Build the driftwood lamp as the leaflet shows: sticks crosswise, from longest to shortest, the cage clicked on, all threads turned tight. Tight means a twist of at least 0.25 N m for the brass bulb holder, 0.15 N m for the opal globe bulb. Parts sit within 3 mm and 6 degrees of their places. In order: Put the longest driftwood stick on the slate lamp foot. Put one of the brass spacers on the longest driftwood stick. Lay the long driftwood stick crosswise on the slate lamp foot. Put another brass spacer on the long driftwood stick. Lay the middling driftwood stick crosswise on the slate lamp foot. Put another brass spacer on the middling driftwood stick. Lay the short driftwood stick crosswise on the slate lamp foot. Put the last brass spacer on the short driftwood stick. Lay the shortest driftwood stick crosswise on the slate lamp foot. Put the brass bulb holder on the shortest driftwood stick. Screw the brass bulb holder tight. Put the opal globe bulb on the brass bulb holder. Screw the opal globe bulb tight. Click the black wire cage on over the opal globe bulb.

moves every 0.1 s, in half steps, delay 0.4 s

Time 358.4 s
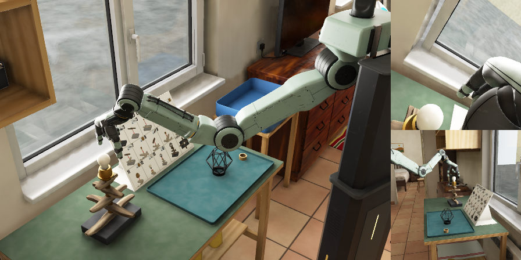C531 R424714570498600498430500572069t520495649i520615651m508552590r486549579e526695561

R586530564494506506500t500504500i500495500
R589528565494506506500t500504500i500497500
R588528563494506506500t500505500i500497500m500500499
R588530563494506506500t500499500i499500500m500501500
R588530563494506506500t499500500
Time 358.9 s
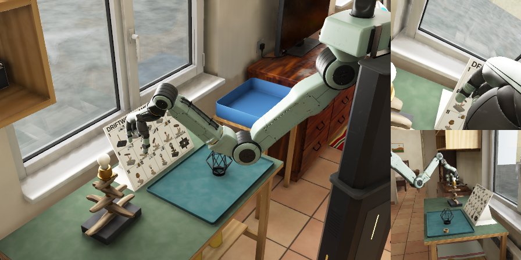C531 R446721586491599492434500575050t520508649i520603650m508552590r486549579e544716571

R586530564494506506500i500501500
R586530564494506506500t500501500
R588528563494506506500i500499500m500499500
R588528563494506506500
R588530563494506506500
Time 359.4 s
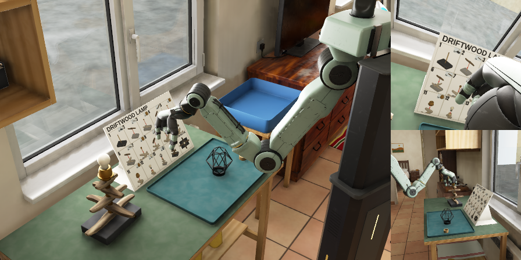C531 R473730605483598487439500579046t519512649i519600650m508553590r486549579e566731579

R587530561495506507500
R587528561495506507500
R587528561495506507500
R587530561495508507500
R584530560497508506500
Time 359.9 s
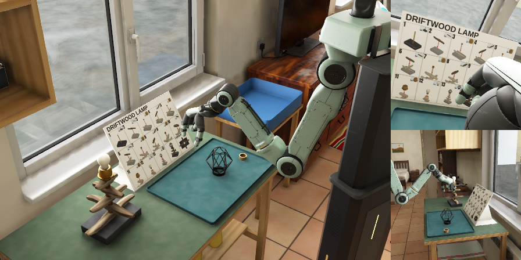C531 R497738622475595482443501582045t519512649i519600650m508552590r486549579e589739582

R584528560497506506500
R582528560497506506500
R580528556497506506500
R565522546497506506500
R543514531
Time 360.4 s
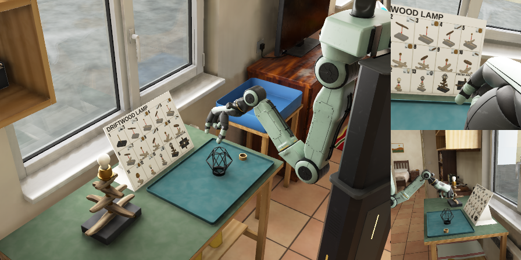C531 R520745639467592479448500585045t519512649i519600650m508552590r486549579e607742577

R522508515500502500500
R507504505
hold
hold
R497500499
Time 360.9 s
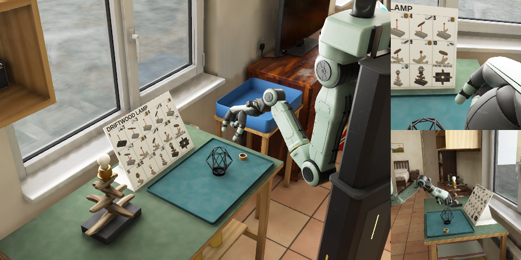C531 R537751652460589478451500587045t519512649i519600650m508552590r486549579e612742572

R490508494
R480516488
R464530477
R451542470500498500500
R458546475
